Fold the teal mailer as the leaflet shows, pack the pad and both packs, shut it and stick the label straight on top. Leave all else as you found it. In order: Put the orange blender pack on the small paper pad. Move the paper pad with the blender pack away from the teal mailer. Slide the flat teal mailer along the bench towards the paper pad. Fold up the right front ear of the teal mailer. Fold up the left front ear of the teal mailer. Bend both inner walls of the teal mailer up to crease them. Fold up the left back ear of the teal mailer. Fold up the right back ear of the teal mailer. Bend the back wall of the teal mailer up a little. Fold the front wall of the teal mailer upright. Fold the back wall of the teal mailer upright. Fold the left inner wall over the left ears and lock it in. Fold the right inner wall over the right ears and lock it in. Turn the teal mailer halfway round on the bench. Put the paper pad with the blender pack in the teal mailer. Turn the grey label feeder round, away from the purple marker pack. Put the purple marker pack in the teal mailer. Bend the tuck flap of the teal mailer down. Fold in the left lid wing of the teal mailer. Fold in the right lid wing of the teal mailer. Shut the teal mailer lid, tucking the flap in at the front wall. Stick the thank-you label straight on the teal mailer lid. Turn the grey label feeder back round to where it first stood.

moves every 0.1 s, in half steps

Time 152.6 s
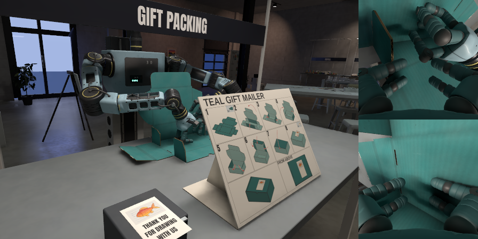C515 R520588485544583535436556448039t519472612i519527611m481527611r481473611e419546464 L518567499420558488470443424036t519527612i519475610m481473611r481527612e556534581

L506476484491500494500i500495503
L522454475477500484500
L539442462462500472500i500496502
Ri500511503 L557446442445500458500i500498501
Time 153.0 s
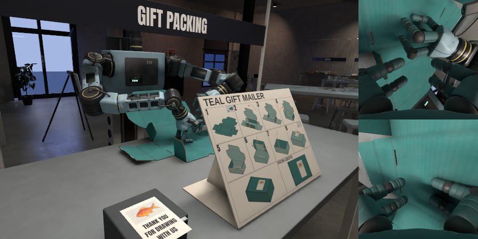C515 R520588485544583535435556448038t519472612i519527611m481527611r481473611e419546464 L522560494426564479463436433040t519527612i519471613m481473611r481527612e557530581

Rm500514505 L571460423434500448500i500501499
L581478405433500447500
L585496390437500449500
L585508383442500453500
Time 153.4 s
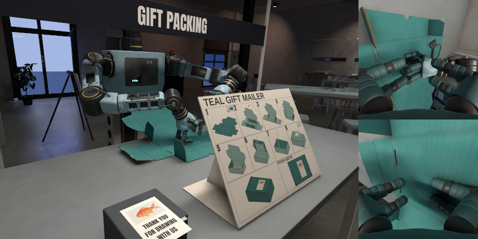C515 R520588485544583535436556448039t519472612i519527611m481527611r481473611e419546464 L537557477447571454442429459039t519527612i519472612m481473611r481527612e557527579

L580516383447498456500e483506446
L566516405458498466500
L547512430469498475500
L526508460483498485500
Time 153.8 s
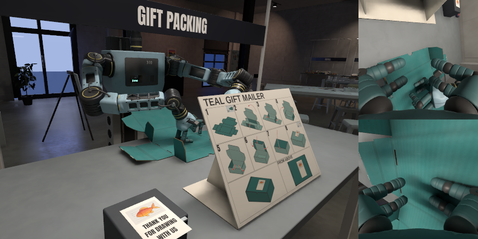C515 R520588485544583535436556448039t519472612i519527611m481527611r481473611e419546464 L547559462458567438430433475039t519527612i519472612m481473611r481527612e554528571

hold
hold
hold
hold
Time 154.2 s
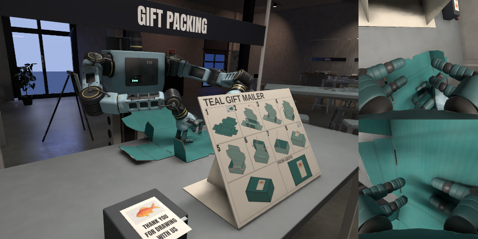C515 R520588485544583535436556448039t519472612i519527611m481527611r481473611e419546464 L549559460461566436428435477039t519527612i519472612m481473611r481527612e553529569

L506510491494498494500
Rm500515505 L513520484486498490500
L523536473479500483500
L528550469474500479500
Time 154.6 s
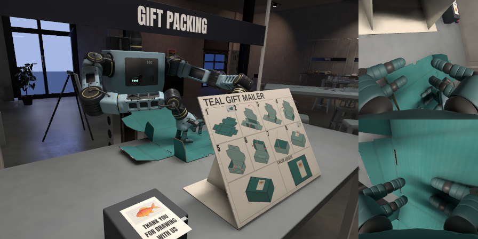C515 R520588485544583535436556448039t519472612i519527611m481527611r481473611e419546464 L552563457465563430424438482039t519527612i519472612m481473611r481527612e553531569

L523560473476500482500
L513566487481498486500
L500558500
L493544507
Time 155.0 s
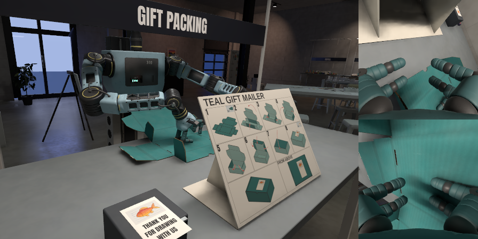C515 R520588485544583535436556448039t519472612i519527611m481527611r481473611e419546464 L554572454470558424420442487039t519527612i519472612m481473611r481527612e551538570

L491526511
L490512509
L489502512
L487496513
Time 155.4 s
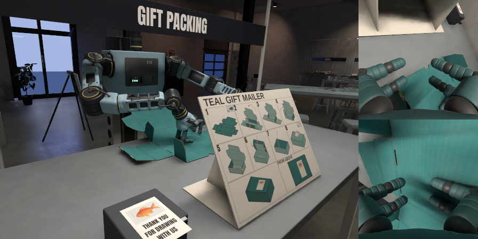C515 R520588485544583535436556448039t519472612i519527611m481527611r481473611e419546464 L553575456470558424419442487039t519527612i519472612m481473611r481527612e551539572

L486486514
L485480517
L482474520505502504500
L481474522510500508500
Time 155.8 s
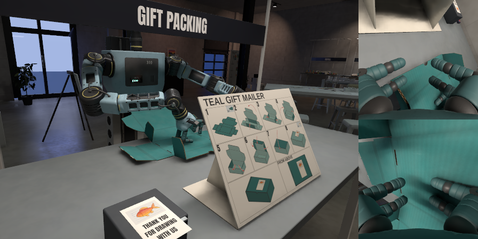C515 R520588485544583535435556448039t519472612i519527611m481527611r481473611e419546464 L550572459470558424420442487039t519527612i519472612m481472612r481527612e553538576

Ri500511504 L476472526515500512500e512474511
Rm500516506 L474474530519500514500
L470476535519500514500m500501499
R497516499 L470480537520500515500
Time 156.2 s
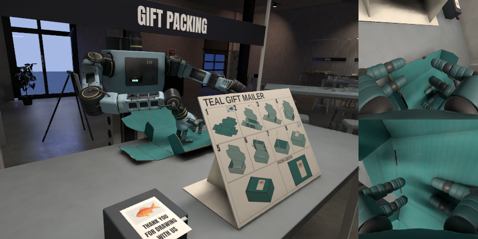C515 R520588485544583535435556448039t519472612i519528612m481527612r481473611e419546464 L546568464465563430424438482039t519527612i519472612m481472612r481527612e555534578

L468488538520500515500
Rm500515505 L466494540518500517500m500501499
L468500538m500501499
L469504536507498507500
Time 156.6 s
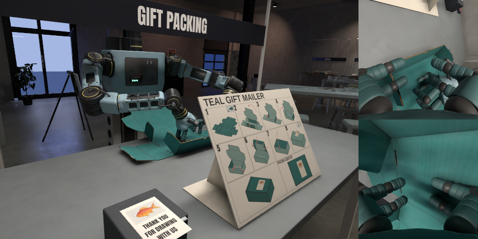C515 R520588485544583535435556448039t519472612i519528612m481528612r481473611e419546464 L541566471461566436429434476039t519527612i519472612m481474611r481527612e556533581

L470510535
L470514535504500502500
Ri500510503 L472516531m500498502
L475518527m500497502
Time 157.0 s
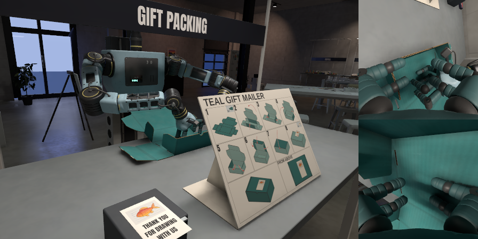C515 R520588485544583535435556448039t519472612i519528612m481528612r481473611e419546464 L536568476460567437429434475039t519527612i519472612m481476610r481527612e557533587

L475516517m500496503
L480516509502500503500m500495503
L486512500517500515500m500494503
Rm500514505 L493512497532500526500
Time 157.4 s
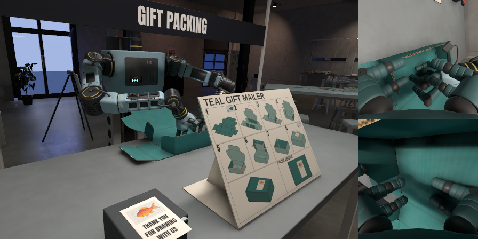C515 R520588485544583535435556448039t519472612i519528612m481528612r481473611e419546464 L533569478458568440432433471039t519527612i519472612m481475611r481527612e557533588

L496506498545500538500m500494503
L494504502546500539500m500494503e491490441
L486502512535500530500
L480504521
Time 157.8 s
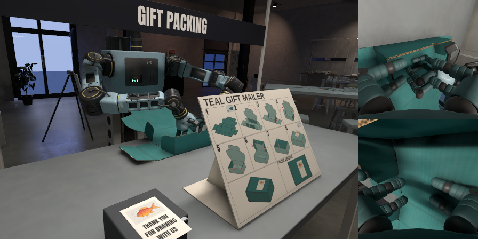C515 R520588485544583535435556448039t519472612i519528612m481528612r481473611e419546464 L532569479445571457445430455036t519527612i519475610m481471613r481527612e556532579

Ri500509502 L475506527m500500499
L473508528i500497502m500502498
L473508518i500496502
R497514499 L473508506
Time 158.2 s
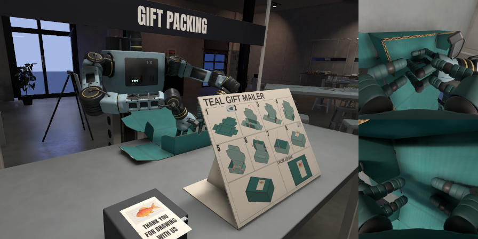C515 R520588485544583535435556448039t519472612i519528612m481528612r481473611e419546464 L528570483444571457446430454037t519527612i519474611m481472612r481527612e557532583

R493498497 L478510496i500496502
R487476495503500498500m500514504 L482514491i500496502
R471438488507500500500 L488516493i500495503
R450404483513500501500i500503499 L491516497
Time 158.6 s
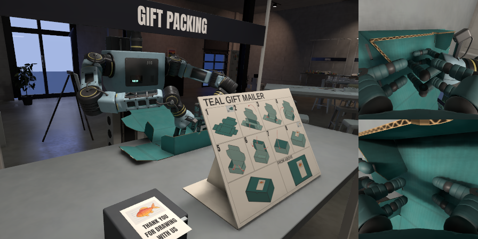C515 R518583484544582537434557450040t519474612i519530614m481533616r481473611e418546463 L526571482444571458445430454035t519527612i519476610m481473612r481528612e556532582

R423380479522500504500i500498498m500498497e443460469 L496518501i500493504
R397380480529502507500t500499499m500495495 Li500491504
R378386488537500509500t500497499i500498498m500494495 Li500492504r500496497
R372412500543502514500i500499499 Li500488506r500499499
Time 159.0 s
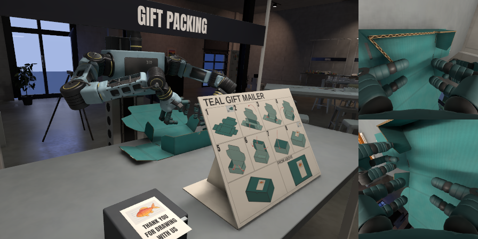C515 R503565481541578547431561460039t519473611i519528612m481529613r481473611e406539458 L525571483445572457445430454033t519527612i519478609m481473612r481528612e556532582

R369440523549502520500 Li500487506
R370464547551502521500 Li500485506
R377496568548502521500 Li500483507
R392520575542502520500 L500512500i500482507
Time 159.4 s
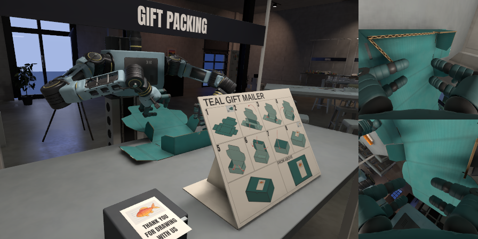C515 R479558489534565568423561481038t519473611i519527612m481527611r481473611e389539459 L525571482445572458445430454033t519527612i519478609m481473612r481527611e556532582

R419534569530502516500 Li500481507
R446534553519500511500 Li500480507
R474524532512498507500 Li500480507
Li500479506
